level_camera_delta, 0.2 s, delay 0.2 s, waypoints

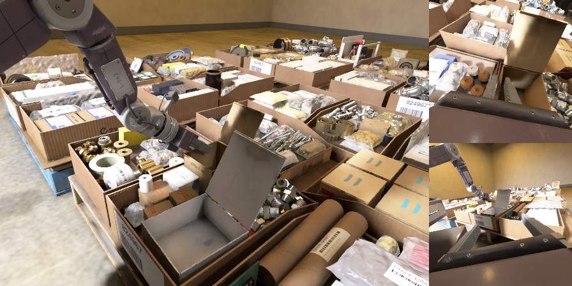R -76 342 2, 25 7 97, 96 -11 -24, 110. L -17 387 700, 59 60 53, 67 0 -74, 20. Camera 671, 2 47 88, 100 -4 0

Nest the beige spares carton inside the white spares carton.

R500501500500500500500 L506511504501502500494
